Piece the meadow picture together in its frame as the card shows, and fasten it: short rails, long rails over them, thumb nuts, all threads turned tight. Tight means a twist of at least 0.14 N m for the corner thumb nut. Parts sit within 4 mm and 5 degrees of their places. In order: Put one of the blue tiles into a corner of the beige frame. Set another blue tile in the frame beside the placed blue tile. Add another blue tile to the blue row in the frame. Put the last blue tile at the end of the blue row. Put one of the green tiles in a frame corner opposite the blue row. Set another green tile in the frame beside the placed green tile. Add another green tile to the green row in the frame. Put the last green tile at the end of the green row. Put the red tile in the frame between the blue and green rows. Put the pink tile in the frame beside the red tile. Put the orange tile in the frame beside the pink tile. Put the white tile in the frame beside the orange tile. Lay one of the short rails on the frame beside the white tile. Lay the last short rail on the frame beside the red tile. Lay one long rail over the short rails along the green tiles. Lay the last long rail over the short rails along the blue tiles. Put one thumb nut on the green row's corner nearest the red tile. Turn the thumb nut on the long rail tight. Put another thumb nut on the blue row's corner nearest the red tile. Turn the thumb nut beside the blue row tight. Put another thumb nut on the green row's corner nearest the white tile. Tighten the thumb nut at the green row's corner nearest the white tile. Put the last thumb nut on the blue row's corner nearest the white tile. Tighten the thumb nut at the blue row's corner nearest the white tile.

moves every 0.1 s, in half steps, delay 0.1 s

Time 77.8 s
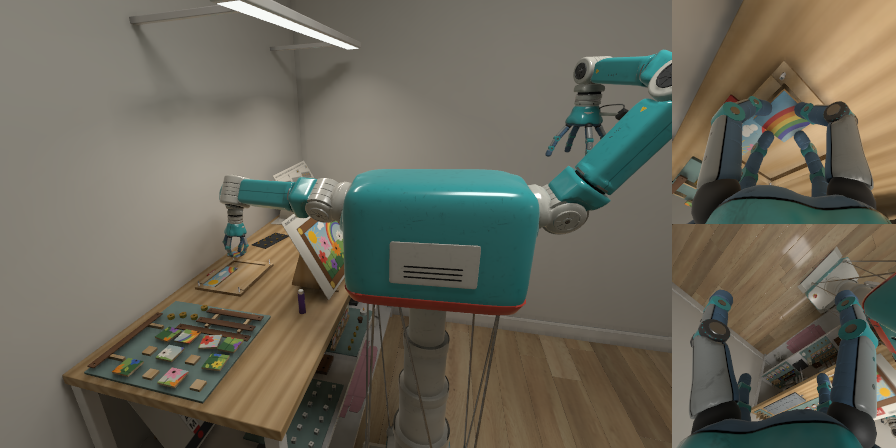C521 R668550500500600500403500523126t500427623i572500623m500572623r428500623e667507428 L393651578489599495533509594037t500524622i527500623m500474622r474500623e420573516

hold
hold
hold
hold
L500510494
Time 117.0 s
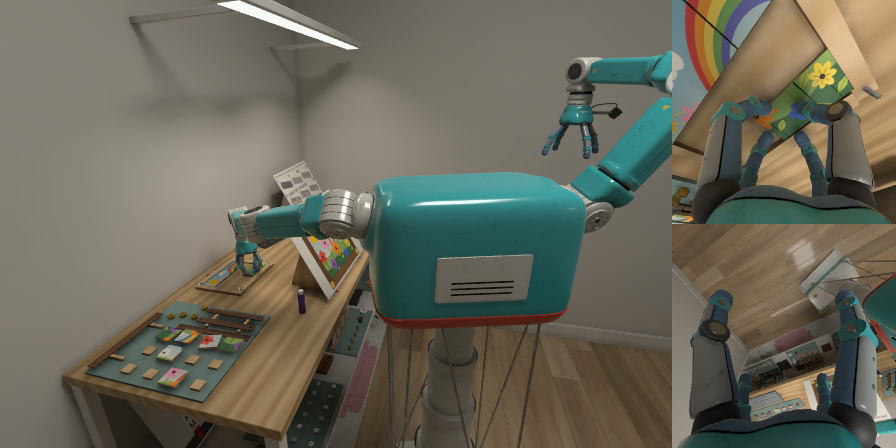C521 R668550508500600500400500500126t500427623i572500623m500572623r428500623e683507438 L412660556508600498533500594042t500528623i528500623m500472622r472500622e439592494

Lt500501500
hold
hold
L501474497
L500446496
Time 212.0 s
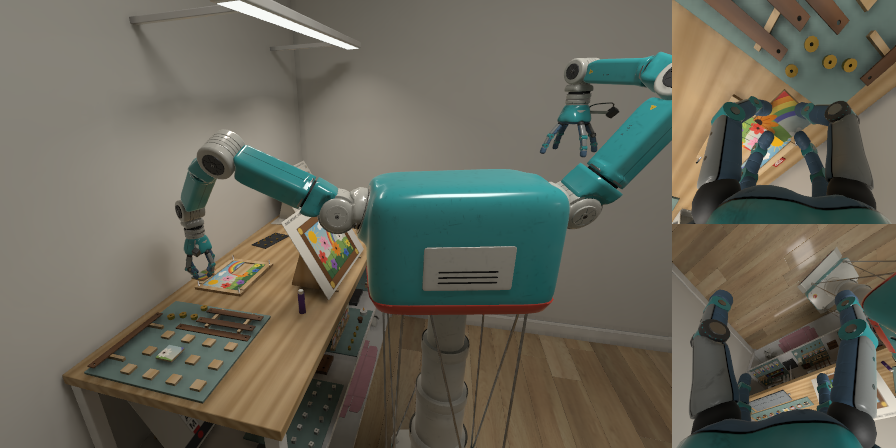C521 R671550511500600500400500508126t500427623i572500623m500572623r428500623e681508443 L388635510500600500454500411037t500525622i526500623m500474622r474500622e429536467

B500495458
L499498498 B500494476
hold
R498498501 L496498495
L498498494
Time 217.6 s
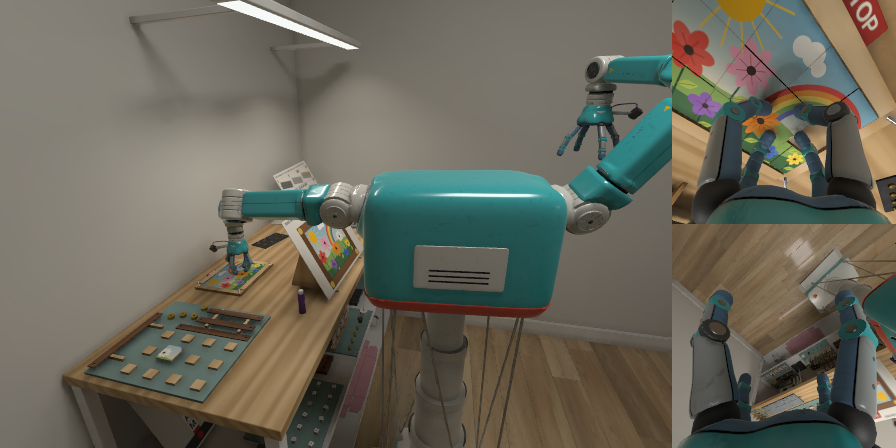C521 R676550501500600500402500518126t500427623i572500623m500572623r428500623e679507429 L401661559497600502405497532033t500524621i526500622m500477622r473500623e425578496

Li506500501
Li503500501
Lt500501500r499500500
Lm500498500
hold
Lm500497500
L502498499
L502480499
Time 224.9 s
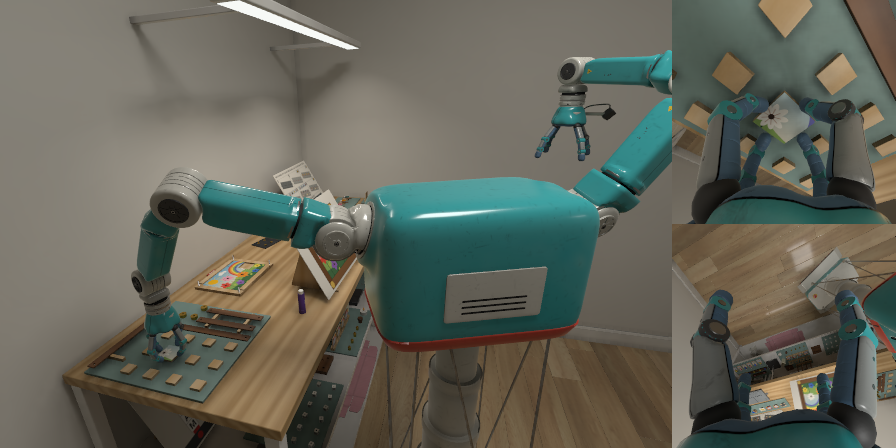C521 R658550501500600500400500491126t500427623i572500623m500572623r428500623e680507433 L382659442500600500530500595049t500531623i531500624m500469623r469500623e421549419

hold
Lt500495500i494500500r505500500
Lt500498499i496500498m500503499r503500499
Lt500495498i492500497m500507498r508500497
Lt500493498i489500496m500510497r511500497
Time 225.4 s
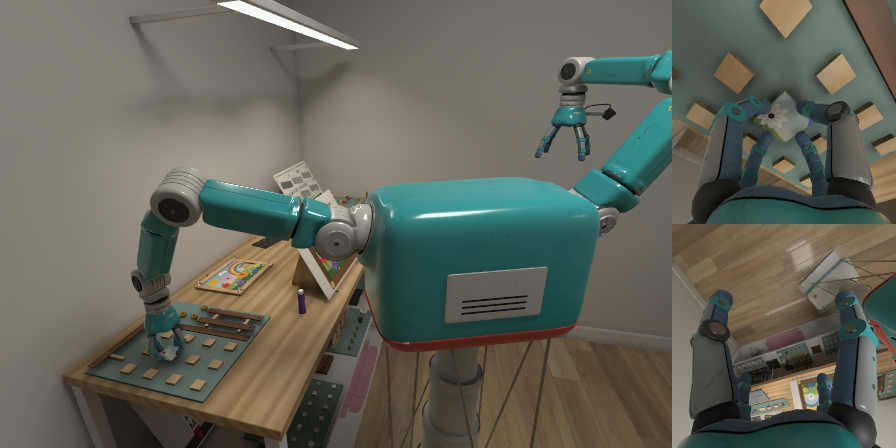C521 R658550501500600500400500491126t500427623i572500623m500572623r428500623e680507433 L382659442500600500530500595041t500527623i527500624m500472623r472500623e421549419

Lt500493498i489500497m500510497r511500497
hold
hold
L502484499
L502464499
L499440503
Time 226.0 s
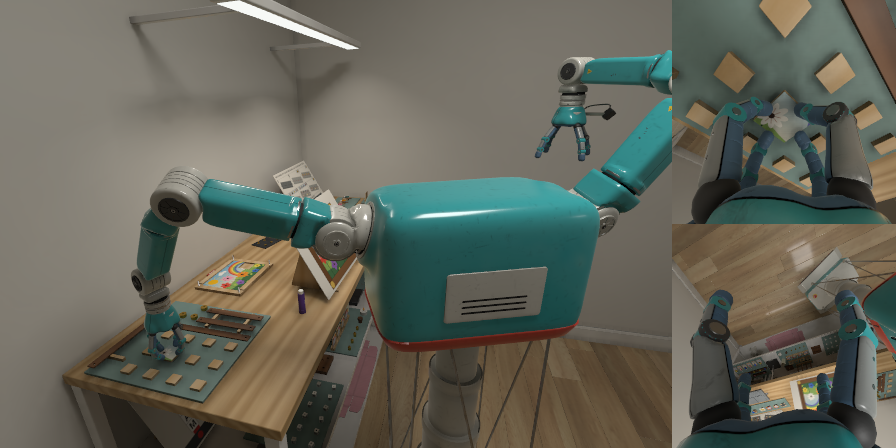C521 R658550501500600500400500491126t500427623i572500623m500572623r428500623e680507433 L382658442500600500530500595037t500524622i526500623m500473623r473500623e421548419

L498424505
L494416516
L491420527
L484444536
L484470541
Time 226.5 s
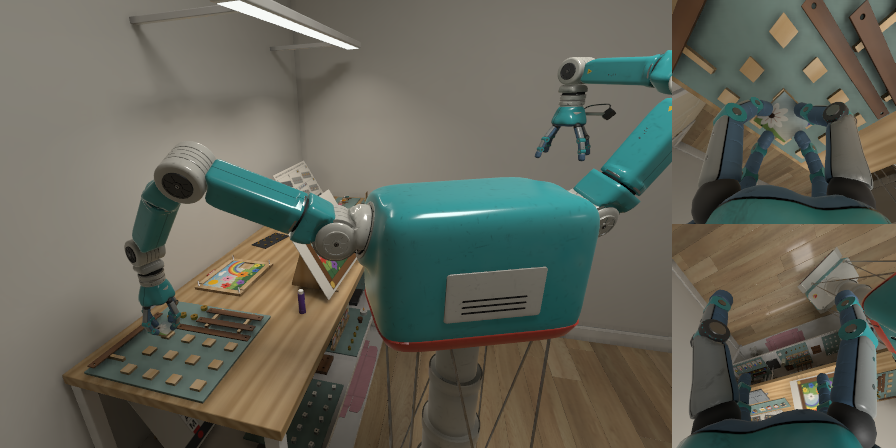C521 R658550501500600500400500491126t500427623i572500623m500572623r428500623e680507433 L381639446500600500530500595037t500524622i526500623m500474623r473500623e426536418

L489488528
hold
hold
hold
B504500496
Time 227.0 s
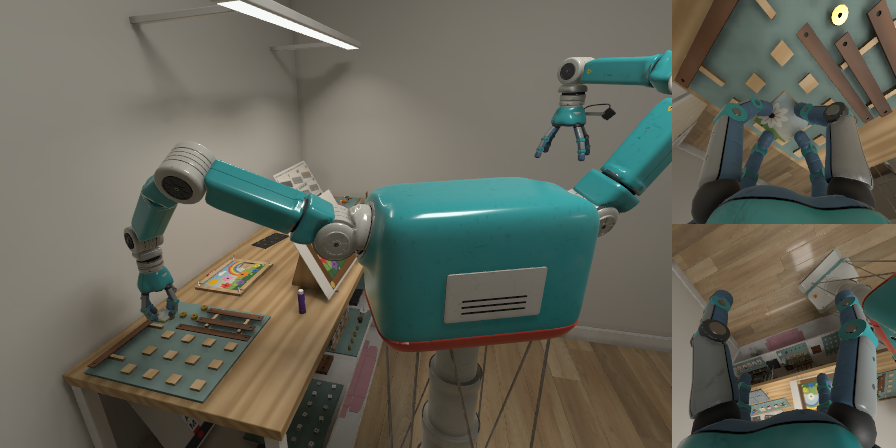C521 R658550501500600500400500491126t500427623i572500623m500572623r428500623e680507433 L378635451500600500530500595037t500524622i526500623m500474623r473500623e426537419

B516500484
B531499466
R502502513 L501500515 B543498451
B550499443
B551499440
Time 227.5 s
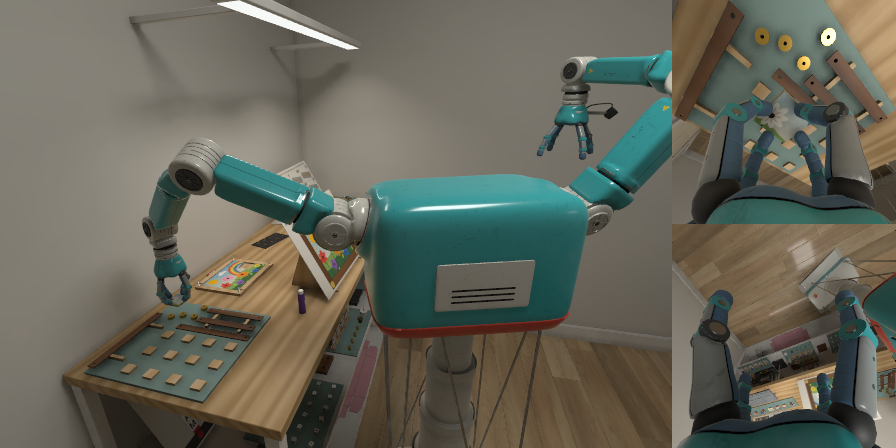C521 R663550507500600501400500498126t500427623i572500623m500572623r428500623e680508437 L381635476500600500536500593037t500524622i526500623m500474623r473500623e426537441

B545498445
B533497462
B517496482
L499496488
R496494485
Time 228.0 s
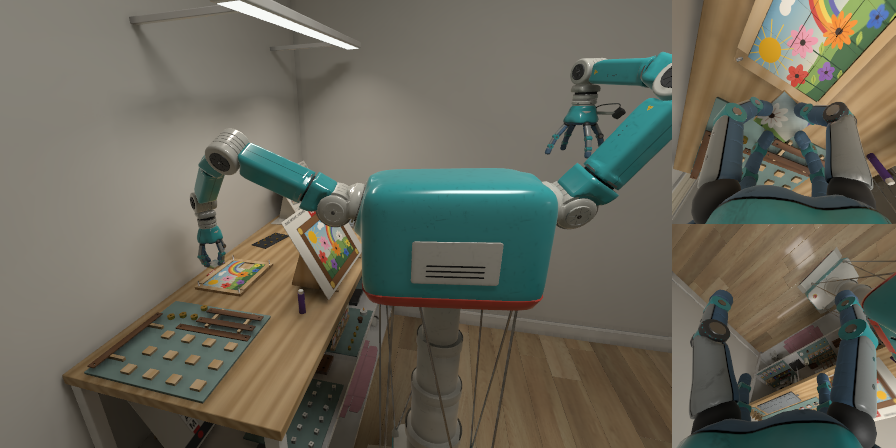C521 R673550512500600500401500514126t500427623i572500623m500572623r428500623e678508438 L389635527500600499551501586037t500524622i526500623m500474623r473500623e428537483

hold
L501498504
hold
hold
hold
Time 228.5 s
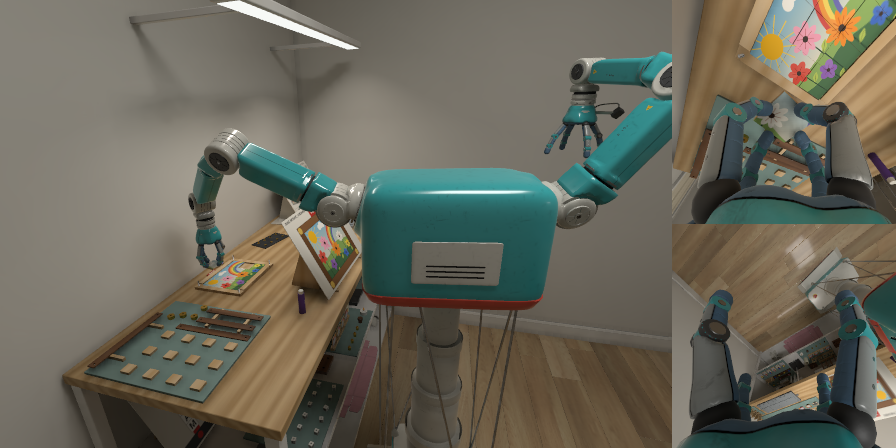C521 R672550512500600500401500513126t500427623i572500623m500572623r428500623e678507440 L389635525500600500550500587037t500524622i526500623m500474623r473500623e428537482

hold
R500498503
B500500500
L503498508
R500498497 L506498518
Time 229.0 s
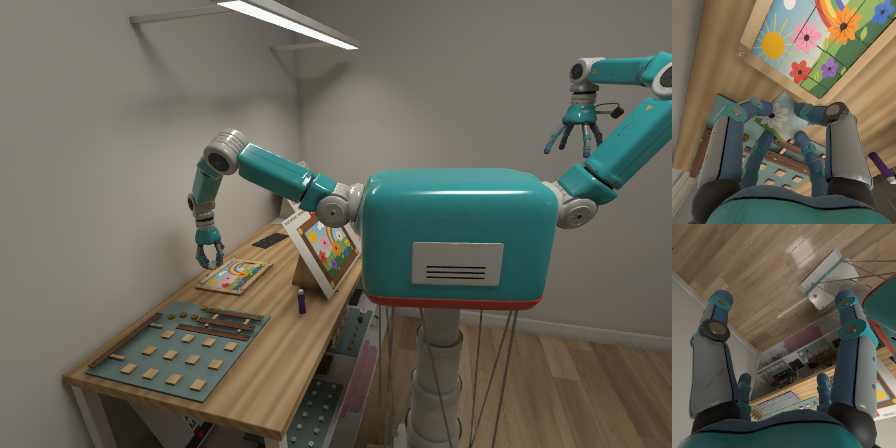C521 R672550512500600500401500513126t500427623i572500623m500572623r428500623e678507440 L388635524500600500550500587037t500524622i526500623m500474623r473500623e428537482

L509498531500494500500
L512498541500484500500
L515500552502468499500
L520498561500452497500
L521498565502438496500
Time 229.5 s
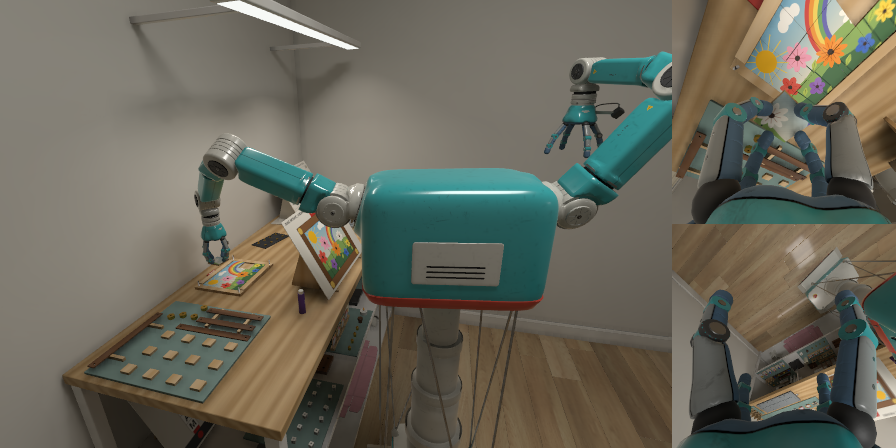C521 R672550512500600500401500513126t500427623i572500623m500572623r428500623e678507440 L391635533501600500539499592037t500524622i526500623m500474623r473500623e426541484

L520498568502428496500
L521498572501420494500
L523500571498416494500
L523504571498412494500
L520510568498414494500
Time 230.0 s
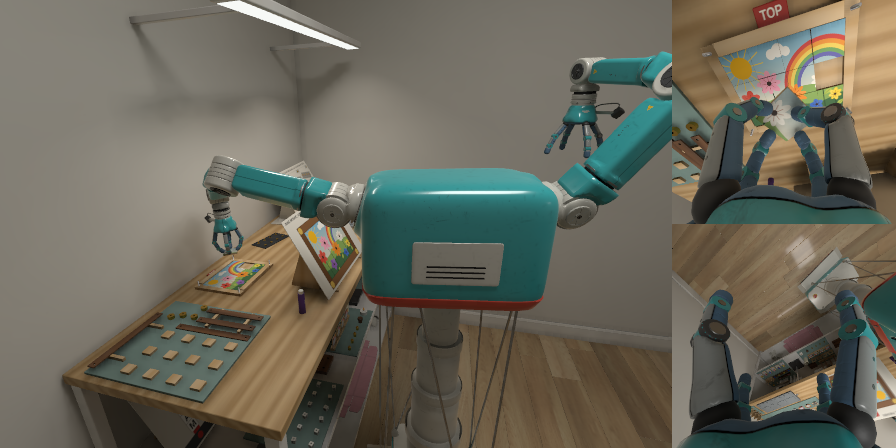C521 R672550511500600501401500513126t500427623i572500623m500572623r428500623e678508440 L397635552505600502473499596029t500519621i525500623m500477622r473500623e422556489

L519522564498418494500
L518536559497422492500
L513548546497430492500
L509554531496440495500
L505552516498456497500
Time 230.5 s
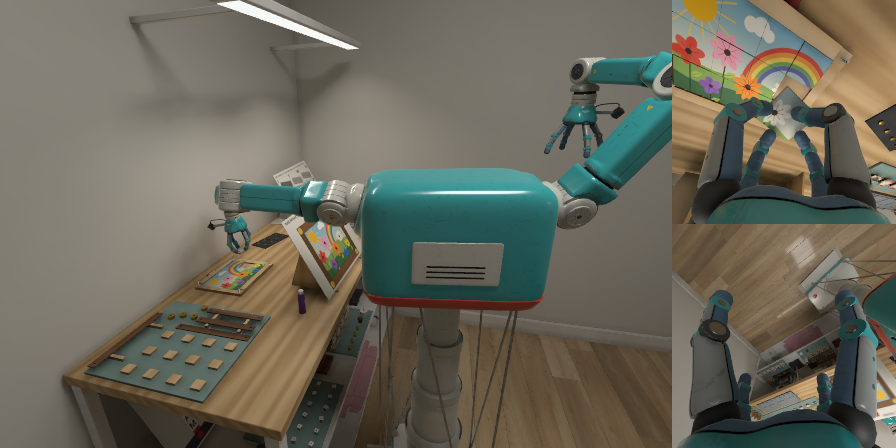C521 R672550512500600500401500513126t500427623i572500623m500572623r428500623e678508440 L403643569510599504415506552028t500519621i526500623m500478622r473500623e424573501

L503546508499474498500
L500538500500488500500
L500528500
L499514498
hold
